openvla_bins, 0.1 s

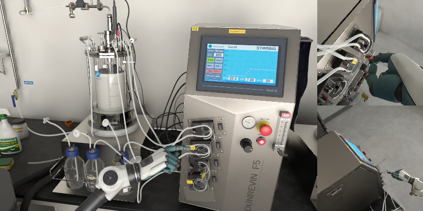R 69 200 785, 85 37 37, 47 -86 -21, 0, tips 32 78 94, 29 110 121, 5 41 64, -10 38 59, -22 38 55. Camera 1567, 1 -93 -36

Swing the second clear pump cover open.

126 132 140 128 126 127 0 128 128 128 128 128 128 128 128 128 128 128 128 128 128 128
